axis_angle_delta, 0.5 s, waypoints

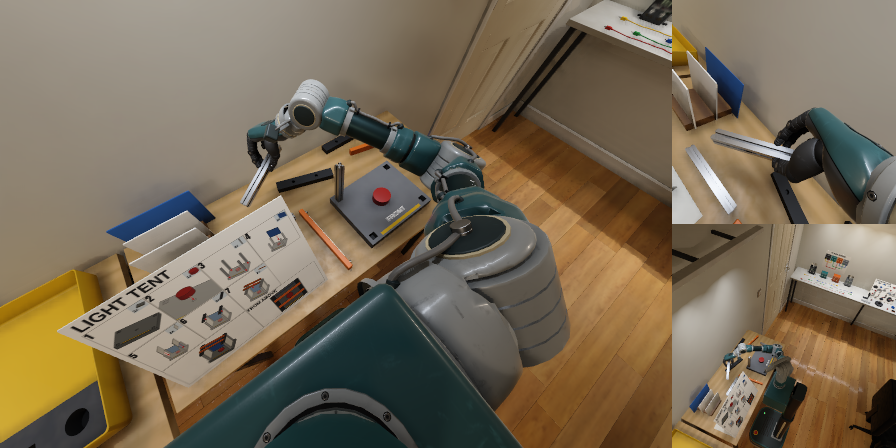R 553 -122 194, -2 29 -96, 89 44 11, 15, tips 14 27 124, 24 57 125, 7 57 126, -10 43 56, -22 42 51. Base. Head -35 63. Camera 105 -40 662, 36 -26 -90, -58 -81 0

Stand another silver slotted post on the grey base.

position: -0.6 -12.9 12.3; rotation: -0.25 -0.65 0.72 33.3; gripper: 0.0; thumb: 0.2 1.8 -0.5; index: -0.2 -0.8 -0.3; middle: -0.1 -0.8 -0.3; ring: 0.0 0.0 0.0; little: 0.0 0.0 0.0
base: 0.0 0.0 0.0
